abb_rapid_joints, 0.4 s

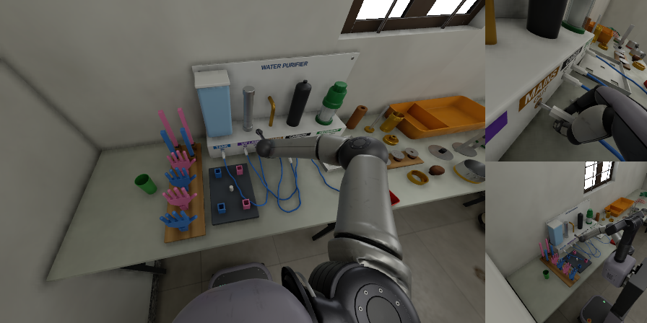R joints 96 41 53 88 51 75 -17, 588 -270 27, 46 0 -89, 0 -100 0, 0, tips 13 35 103, 14 44 103, 5 37 55, -8 35 48. Torso joints 805. Base. Head -11 53. Camera 124 -16 620, 59 -11 -80, -19 -98 0
MoveAbsJ [95.9,40.7,53.0,88.5,50.8,75.4,-16.8], vmax, fine, tool0;
g_MoveTo 0.0;
Set_thumb [13.0,35.5,102.5];
Set_index [14.1,43.9,103.3];
Set_middle [5.4,37.5,54.7];
Set_ring [-8.2,35.0,48.3];
Set_torso [805.4];
Set_base [0.0,0.0,0.0];
Set_head [-11.1,52.9];

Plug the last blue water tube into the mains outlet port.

MoveAbsJ [94.8,38.1,53.7,83.3,51.9,73.7,-18.6], vmax, fine, tool0;
Set_thumb [18.1,66.1,83.2];
Set_index [21.2,15.5,83.1];
Set_middle [5.4,37.5,53.0];
Set_ring [-8.2,36.1,47.2];
Set_base [-0.1,0.0,0.0];
